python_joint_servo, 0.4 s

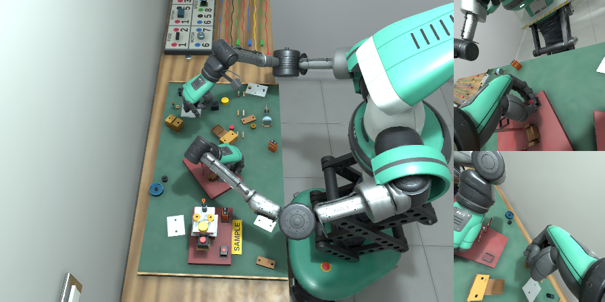R joints 74 22 -36 89 49 -93 11, 608 -84 178, 1 -1 -100, 87 49 1, 0, tips 21 44 80, 18 48 125, 6 43 74, -10 40 66, -22 39 59. L joints 81 19 -64 65 103 -106 -96, 500 51 45, 0 0 -100, 82 58 0, 11, tips 16 -34 124, 23 -60 125, 6 -60 124, -10 -43 56, -22 -42 51. Torso joints 218. Base. Camera 496 733 1157, 1 -57 -82, -100 -2 0
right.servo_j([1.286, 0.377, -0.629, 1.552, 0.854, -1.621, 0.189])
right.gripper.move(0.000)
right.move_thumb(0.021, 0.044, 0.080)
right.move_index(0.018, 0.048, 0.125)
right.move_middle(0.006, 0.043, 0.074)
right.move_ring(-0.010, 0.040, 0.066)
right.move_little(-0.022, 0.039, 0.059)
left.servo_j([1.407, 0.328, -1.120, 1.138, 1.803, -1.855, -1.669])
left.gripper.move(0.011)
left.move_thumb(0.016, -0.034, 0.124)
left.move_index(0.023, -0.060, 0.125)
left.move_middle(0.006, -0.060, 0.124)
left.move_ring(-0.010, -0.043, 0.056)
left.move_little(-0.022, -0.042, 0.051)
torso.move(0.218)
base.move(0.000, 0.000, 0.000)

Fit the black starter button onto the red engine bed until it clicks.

right.servo_j([1.291, 0.373, -0.631, 1.541, 0.853, -1.619, 0.185])
right.move_thumb(0.021, 0.045, 0.080)
right.move_little(-0.022, 0.038, 0.060)
left.servo_j([1.395, 0.317, -1.131, 1.105, 1.789, -1.852, -1.696])
left.gripper.move(0.000)
left.move_thumb(0.024, -0.086, 0.087)
left.move_index(0.019, -0.031, 0.110)
left.move_middle(0.004, -0.034, 0.109)
left.move_little(-0.021, -0.041, 0.051)
